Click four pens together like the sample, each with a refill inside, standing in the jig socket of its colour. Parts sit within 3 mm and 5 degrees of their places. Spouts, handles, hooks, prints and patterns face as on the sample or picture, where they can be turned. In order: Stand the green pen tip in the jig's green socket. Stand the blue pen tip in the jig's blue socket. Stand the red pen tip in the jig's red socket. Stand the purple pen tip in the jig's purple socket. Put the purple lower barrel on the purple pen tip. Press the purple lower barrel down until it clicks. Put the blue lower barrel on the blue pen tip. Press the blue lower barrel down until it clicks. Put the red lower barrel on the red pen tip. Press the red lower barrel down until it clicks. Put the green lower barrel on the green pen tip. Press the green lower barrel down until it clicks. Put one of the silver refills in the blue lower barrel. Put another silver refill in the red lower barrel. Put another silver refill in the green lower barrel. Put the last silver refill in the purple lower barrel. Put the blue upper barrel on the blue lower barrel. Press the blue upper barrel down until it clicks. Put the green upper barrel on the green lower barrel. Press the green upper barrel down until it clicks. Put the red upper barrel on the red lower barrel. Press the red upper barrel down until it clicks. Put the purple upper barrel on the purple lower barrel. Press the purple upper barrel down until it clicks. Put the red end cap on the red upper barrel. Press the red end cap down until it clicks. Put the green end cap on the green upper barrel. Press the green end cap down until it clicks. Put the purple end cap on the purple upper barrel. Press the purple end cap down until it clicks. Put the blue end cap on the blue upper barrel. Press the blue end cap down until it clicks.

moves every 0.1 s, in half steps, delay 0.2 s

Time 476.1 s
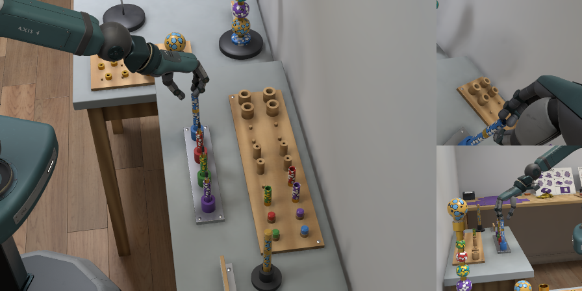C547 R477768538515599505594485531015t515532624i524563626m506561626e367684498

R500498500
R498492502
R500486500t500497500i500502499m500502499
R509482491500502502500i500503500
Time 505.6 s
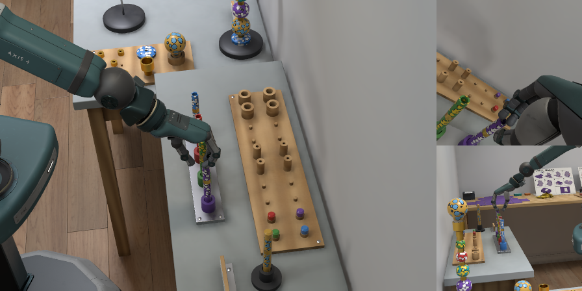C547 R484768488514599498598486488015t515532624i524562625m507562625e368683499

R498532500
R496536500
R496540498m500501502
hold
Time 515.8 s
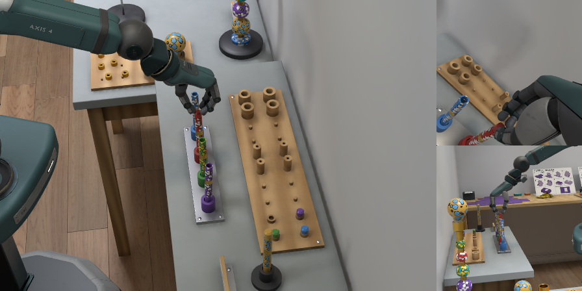C547 R482765522500600500599500517007t515536624i524558625m507557626e372684499

Rt500499500i500495500m500500499
Rt500504499i500499499m499496498
Rt501508498i499499499m499494499
hold
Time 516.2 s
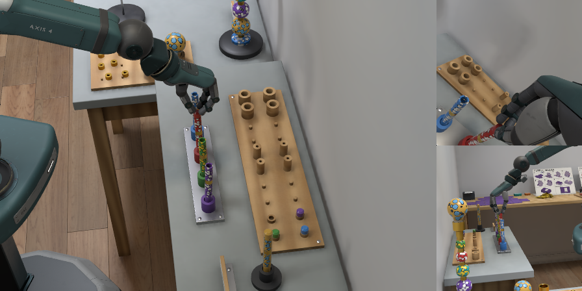C547 R482764522500600500599500517003t515536624i524552626m507555626e372684499

R500504498t500506498m500495498
R498512498500500500500t500505498i500498499m500496498
R496520498
R496528498t499503500i500498500m500498499
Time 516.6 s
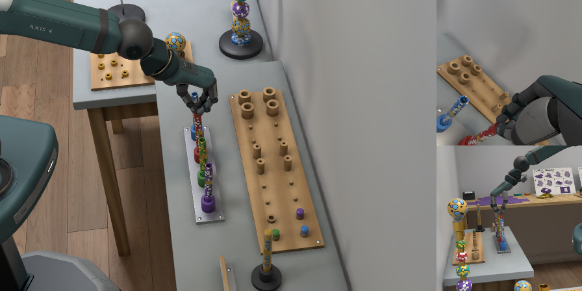C547 R482765522500600500599500517000t516542623i523553625m506551625e372684499

R496532498t499503499
R496538498i499497499
R496542498
R498542498500500504500
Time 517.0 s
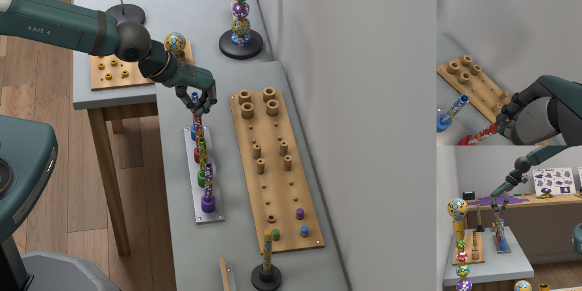C547 R482765522502600500599498517000t517543622i524554626m506551625e372683499

hold
hold
R500532498
R502522498
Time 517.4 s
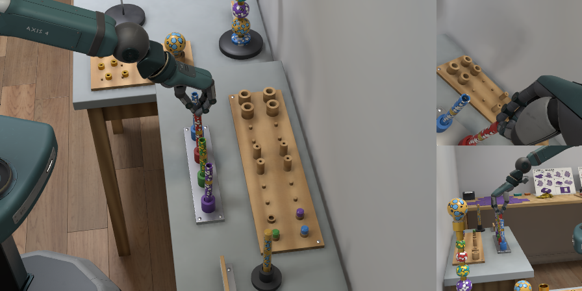C547 R482765522502600501599498517000t517544622i524555625m506551625e372684499

R504512498
R502504498
R502500498
R502498500m500498499
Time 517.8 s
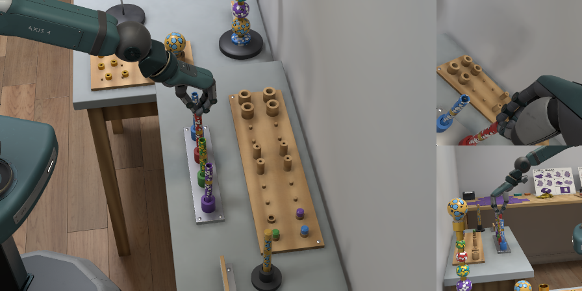C547 R482765522500600500599500517000t517543622i524554625m506550625e372684499

R502498500t499500501i500500499m500501500
Rt499495501i500504500m500507500
Rt499491502i500507501m500510501
Rt499491501m500509501
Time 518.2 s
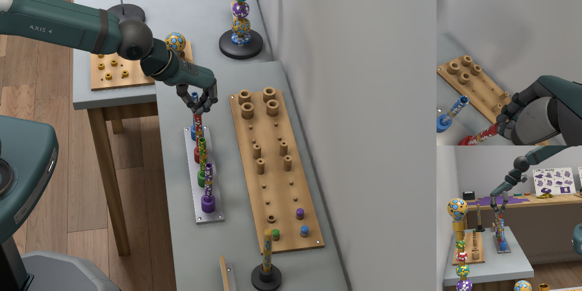C547 R482764522500600500599500517000t516542623i524553625m506551625e372684499

Rt500492501
Ri500502500
hold
Rt500501500
